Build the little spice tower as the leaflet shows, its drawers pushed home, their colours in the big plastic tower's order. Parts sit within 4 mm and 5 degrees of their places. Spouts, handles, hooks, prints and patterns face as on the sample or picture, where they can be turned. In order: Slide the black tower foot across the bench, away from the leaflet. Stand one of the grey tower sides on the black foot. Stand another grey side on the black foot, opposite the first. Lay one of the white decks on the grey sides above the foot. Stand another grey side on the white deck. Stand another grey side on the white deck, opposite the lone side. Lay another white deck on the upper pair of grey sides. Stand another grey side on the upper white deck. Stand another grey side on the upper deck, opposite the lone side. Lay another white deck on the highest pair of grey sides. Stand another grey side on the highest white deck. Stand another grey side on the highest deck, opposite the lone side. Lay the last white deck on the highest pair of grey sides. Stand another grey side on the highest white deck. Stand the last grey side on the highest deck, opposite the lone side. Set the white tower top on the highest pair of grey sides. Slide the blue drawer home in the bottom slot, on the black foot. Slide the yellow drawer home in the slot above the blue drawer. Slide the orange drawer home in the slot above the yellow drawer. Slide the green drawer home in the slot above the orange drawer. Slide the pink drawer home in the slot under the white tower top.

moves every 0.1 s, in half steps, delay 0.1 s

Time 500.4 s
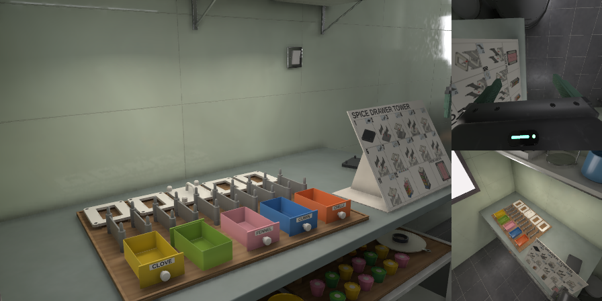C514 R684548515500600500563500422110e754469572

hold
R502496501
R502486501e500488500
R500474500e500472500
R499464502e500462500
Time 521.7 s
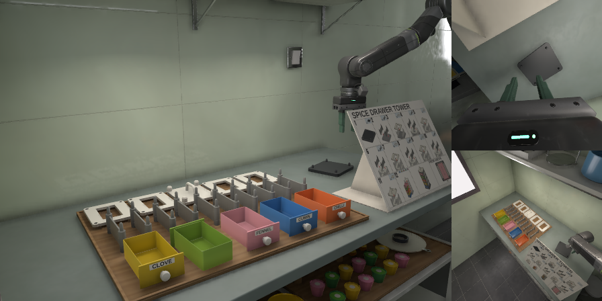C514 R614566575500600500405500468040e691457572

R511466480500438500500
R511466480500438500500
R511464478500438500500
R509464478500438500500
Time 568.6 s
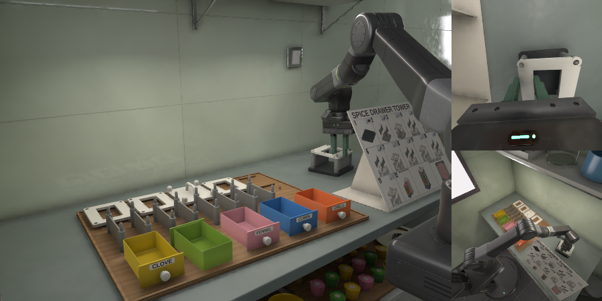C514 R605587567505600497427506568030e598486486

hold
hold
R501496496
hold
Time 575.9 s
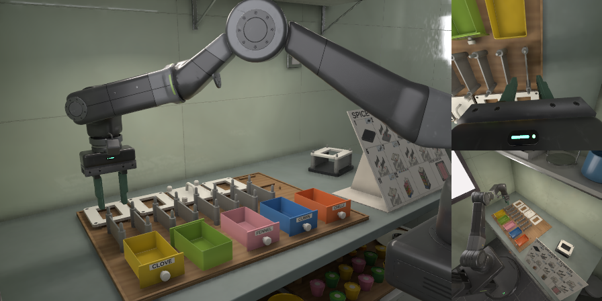C514 R435580441500600500415500448040e517489409

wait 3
R504522498
R504546498
R503558497
R501556499
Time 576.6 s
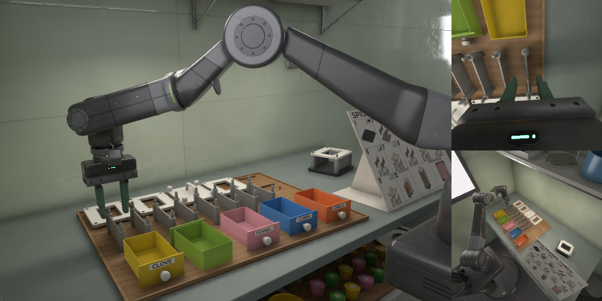C514 R435587441500600500415500448040e516492409

R503550500
R503538500
R503520500
hold
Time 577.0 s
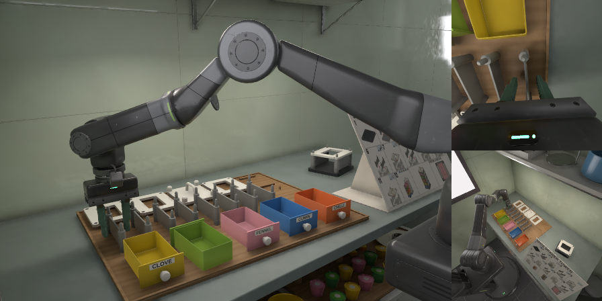C514 R435597441500600500415500448040e513497410

hold
R503498500
R503498500499500501460
hold
R503498500500500500500
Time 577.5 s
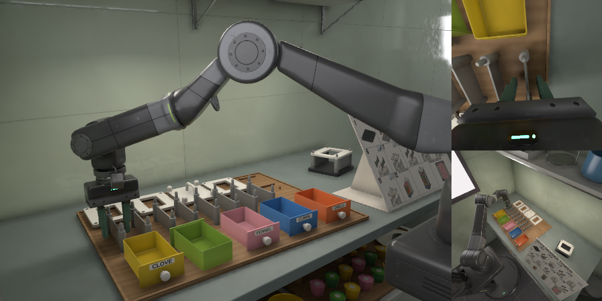C514 R436597441500600500415500448040e513498410

hold
hold
hold
hold
hold
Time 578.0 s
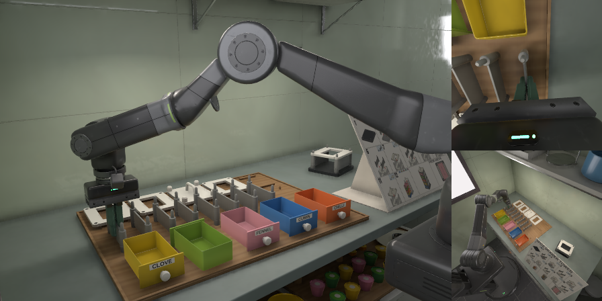C514 R436598441500600500415500448003e513498410

R503468500
R507438504
R519414515500504500500
R532406524500508500500
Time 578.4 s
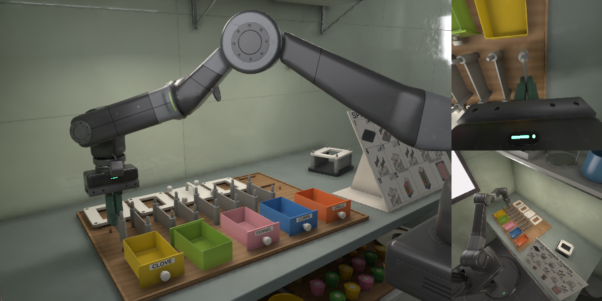C514 R436589442500600500414500448003e515494410

R547408538500510500500
R559420549500512500500
R570438557499514499500
R579454562499514499500
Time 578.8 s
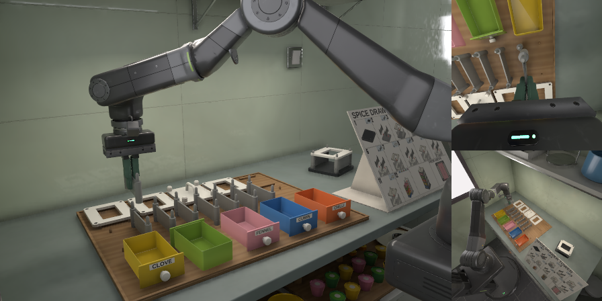C514 R447570451499600500410499456003e524478413

R583470563500516500500
R586478566501516499500
R589486566501516499500
R589492566500518500500
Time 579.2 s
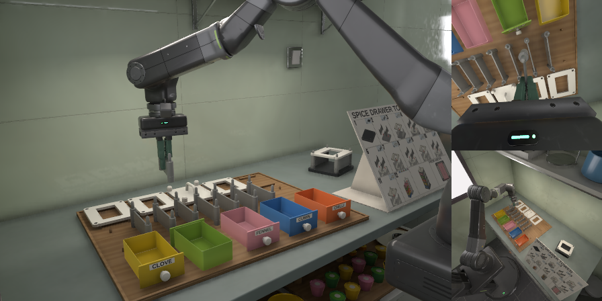C514 R465565466500600500406500467003e535466420

R587496565500518500500
R587498565500518500500
R589498566501520499500
R590500564501520499500
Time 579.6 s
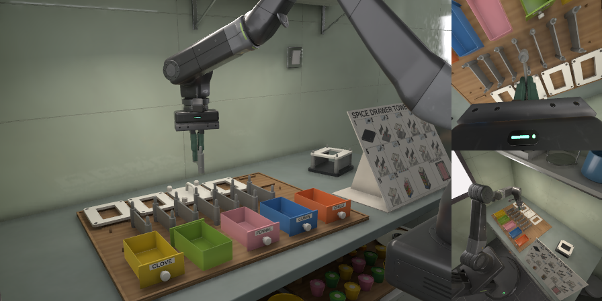C514 R484564480500600499402500481003e545460427

R589500563500520500500
R590500564500520500500
R590498564500520500500
R590498562500520500500
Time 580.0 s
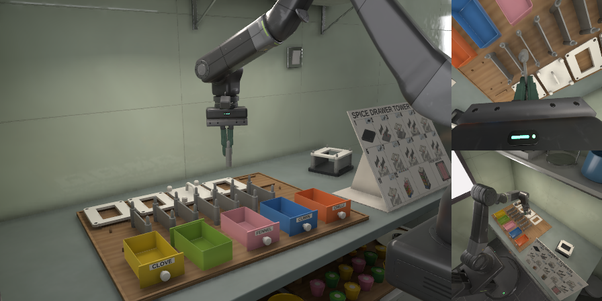C514 R504565495500600500400500496003e554456435

R590498562501520499500
R590496564501520499500
R589496563500520500500
R590496562500520500500
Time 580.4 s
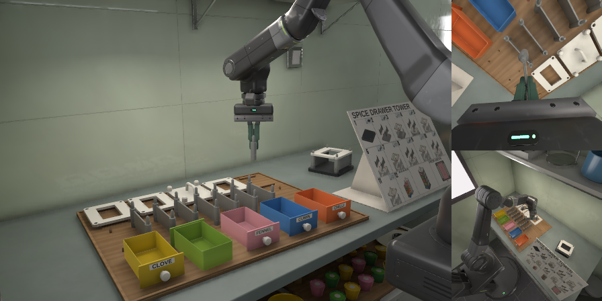C514 R524564509500600500401500512003e563454442

R590494562501522499500
R589492563501522499500
R587492562500520500500
R589492560500520500500
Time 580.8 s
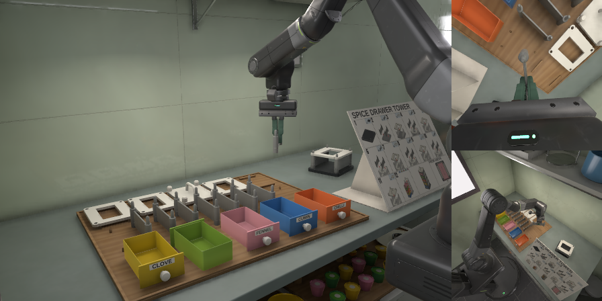C514 R544563523500600500404500528003e572454450

R590492562501520499500
R590490562501518499500
R589492560500518500500
R589492560500518500500
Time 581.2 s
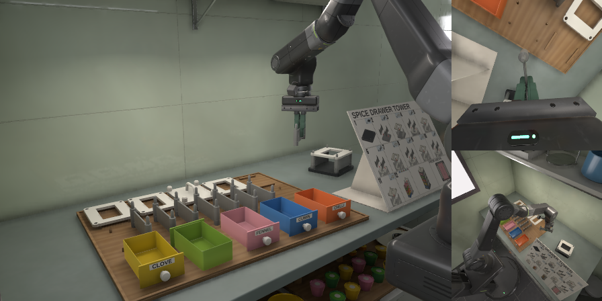C514 R564562538500600499409500542003e581457458

R590490559501518499500
R590492559501518499500
R589494560501516501500
R589500560500516500500
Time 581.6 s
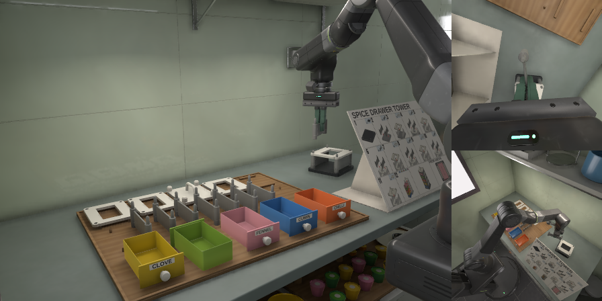C514 R584560551500600500416500554003e590461467

R587506559501516499500
R584514556501514499500
R575534548501514499500
R561552540500512500500
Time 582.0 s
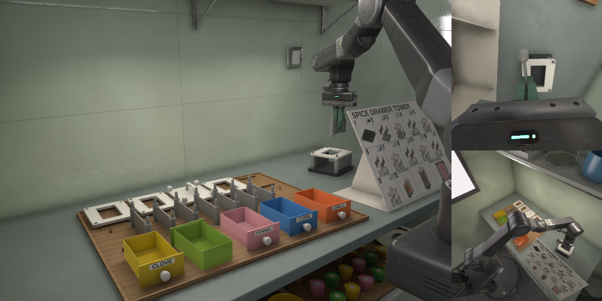C514 R603563565500600500423500563003e599470477

R536552523501508501500
R513542507503506500500
R501520499
R500506497
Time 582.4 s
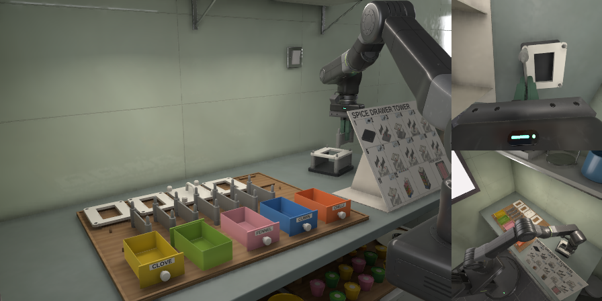C514 R610574569500600500427500568003e603480483

R500498497
hold
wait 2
R498498496
R496498496
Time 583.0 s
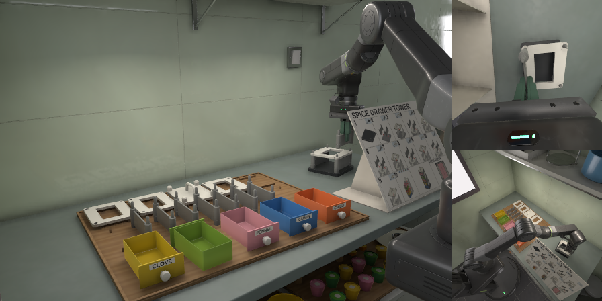C514 R610574569500600500427500568003e603480484

R496496496
hold
hold
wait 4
R500512497
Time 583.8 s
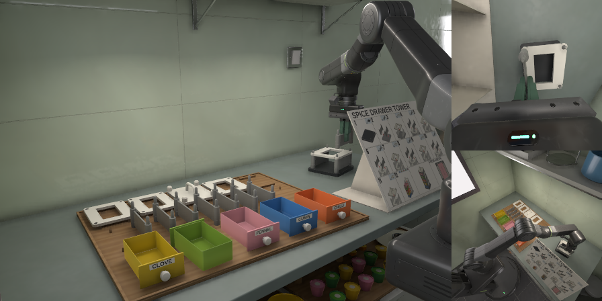C514 R609574569500600500427500568003e602480483

R500524497
R500526497
R500518497
R500516497
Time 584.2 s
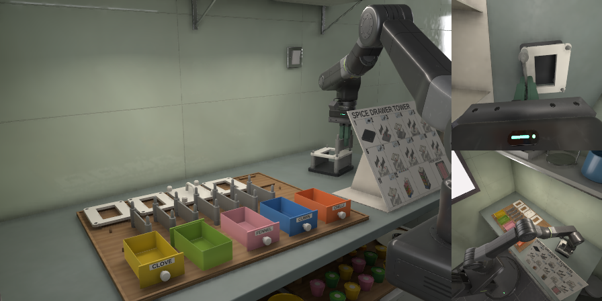C514 R609579569500600500427500568003e602482484

R500516497
R500520497
R500522497
R500520497
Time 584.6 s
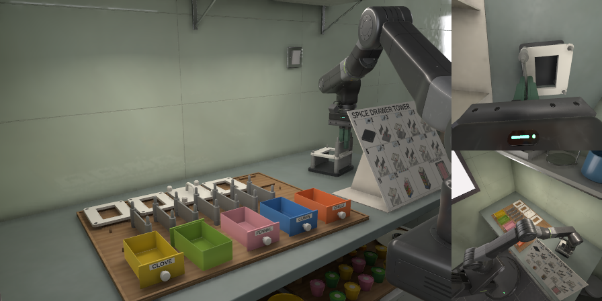C514 R609581569500600501427499568004e602483485

R500512497
R500508497
R500504497
R500502497
hold
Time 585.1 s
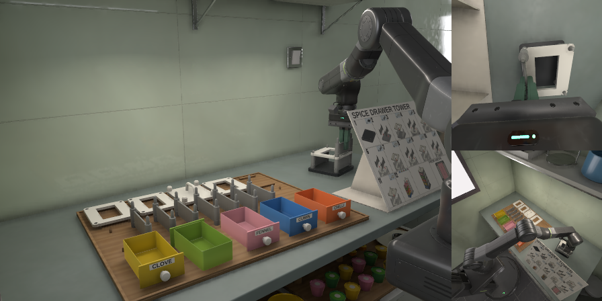C514 R609582569500600500427500568003e602483485

hold
R500502497500500500537
R500500497
R500498497
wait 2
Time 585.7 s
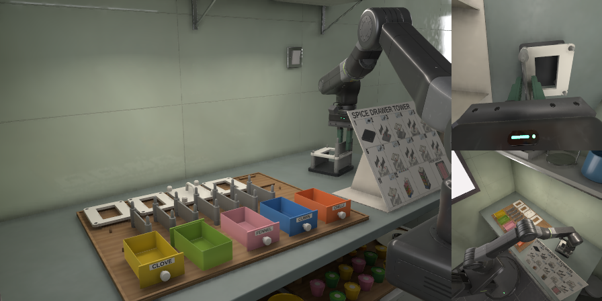C514 R609582569500600500427500568030e602483485

hold
hold
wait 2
R500470497
R498438496
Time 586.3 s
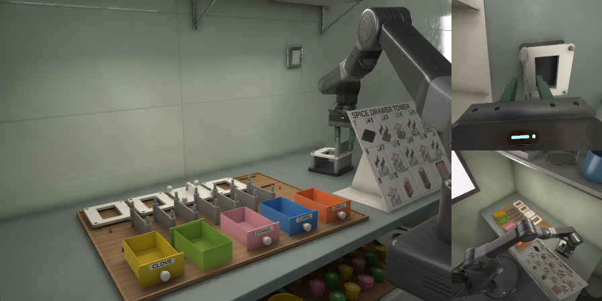C514 R609582569500600500427500568040e602483485

R495416493500500500500
R488410489
R465420473500496500500
R440436453500492500500
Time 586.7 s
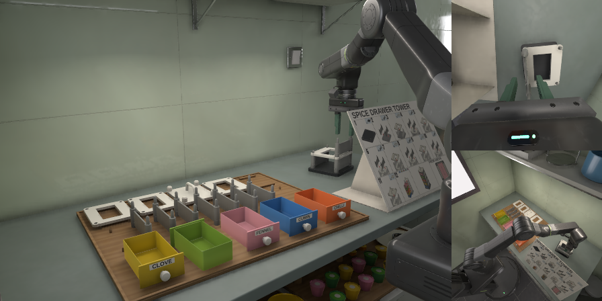C514 R608566568500600500427500568040e602476481

R424454441501488499500
R420466437501486499500
R417476434501484499500
R414482434501484499500
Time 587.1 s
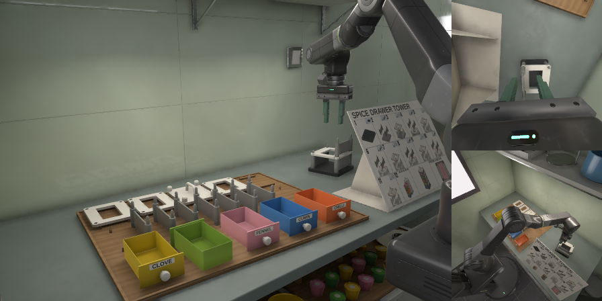C514 R593555557501600501421500561040e595463469

R414488434501482499500
R414492434503480497500
R414496434504480498500
R414500434503480500500
